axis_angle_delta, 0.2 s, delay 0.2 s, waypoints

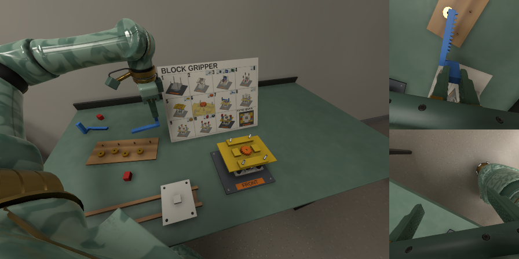R 387 -350 198, 1 0 -100, -100 5 -1, 110. L 437 340 158, 1 1 -100, 62 78 1, 17. Base. Head 29 46. Camera 185 39 445, 61 33 -72, 48 -88 0

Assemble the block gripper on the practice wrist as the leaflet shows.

right position: 0.0 0.0 0.1; rotation: -0.94 -0.27 0.21 0.4
left position: 0.7 -5.4 1.0; rotation: -0.41 0.22 0.88 1.1; gripper: 0.0
base: 0.0 0.0 0.0
head: -0.1 0.1
